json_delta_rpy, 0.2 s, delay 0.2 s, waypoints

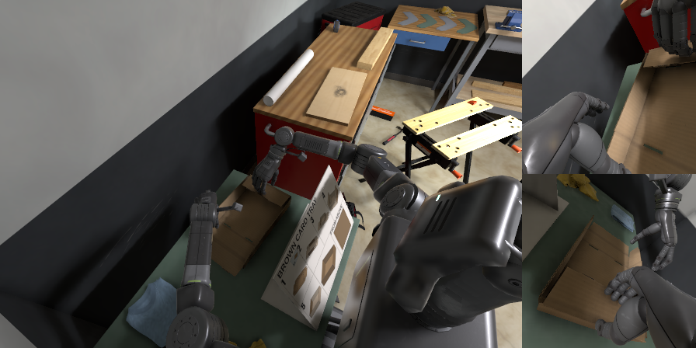R 438 -368 883, 0 1 -100, 29 96 1, 40, tips 14 20 124, 21 76 125, 4 74 125, -12 74 121, -28 76 110. L 567 -173 889, 7 -10 -99, -64 76 -12, 96, tips 15 12 123, 21 -103 125, 4 -106 125, -12 -107 122, -28 -105 102. Base. Camera 167 184 1689, 31 -57 -76, -89 -46 -2

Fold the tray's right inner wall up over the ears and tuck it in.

{"right": {"position": {"x": -2.2, "y": -9.6, "z": 0.8}, "rotation": {"roll": -0.4, "pitch": 0.2, "yaw": 0.5}, "grip": 0.60, "thumb": {"thumb_x": 0.7, "thumb_y": -8.3, "thumb_z": 0.0}, "index": {"index_x": 0.0, "index_y": 10.8, "index_z": 0.2}, "middle": {"middle_x": 0.0, "middle_y": 7.4, "middle_z": 0.0}, "ring": {"ring_x": 0.0, "ring_y": 8.4, "ring_z": 0.0}, "little": {"little_x": -0.1, "little_y": 8.9, "little_z": 0.1}}, "left": {"position": {"x": 0.0, "y": 0.1, "z": 0.0}, "rotation": {"roll": 0.1, "pitch": 0.3, "yaw": 0.1}, "grip": 0.99, "thumb": {"thumb_x": 0.1, "thumb_y": 0.1, "thumb_z": 0.0}, "index": {"index_x": 0.1, "index_y": -1.9, "index_z": -0.5}, "middle": {"middle_x": 0.1, "middle_y": -0.3, "middle_z": 0.1}, "ring": {"ring_x": 0.1, "ring_y": 0.2, "ring_z": 0.0}, "little": {"little_x": 0.5, "little_y": -0.5, "little_z": -0.5}}, "base": {"forward": -0.8, "left": 0.3, "turn_left": 0.0}}
